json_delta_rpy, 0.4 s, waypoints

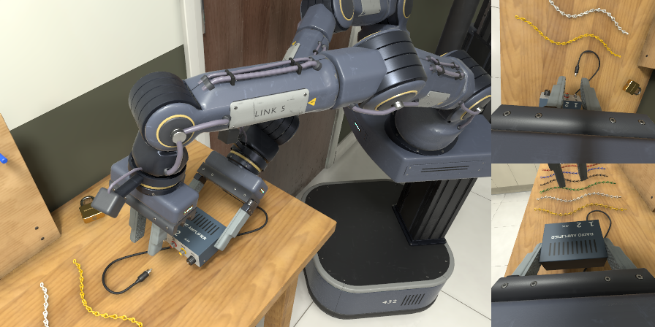R 581 431 71, 62 61 -49, 70 -71 1, 90. L 654 496 133, 24 5 -97, 76 -63 16, 24. Camera 550 864 622, -8 -72 -69, -100 10 1

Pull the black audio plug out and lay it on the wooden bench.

{"right": {"position": {"x": -12.3, "y": 27.9, "z": -30.2}, "rotation": {"roll": 0.1, "pitch": 0.2, "yaw": 1.3}, "grip": 0.69}, "left": {"position": {"x": -3.0, "y": 1.2, "z": 2.7}, "rotation": {"roll": 0.0, "pitch": 0.2, "yaw": 0.0}}}
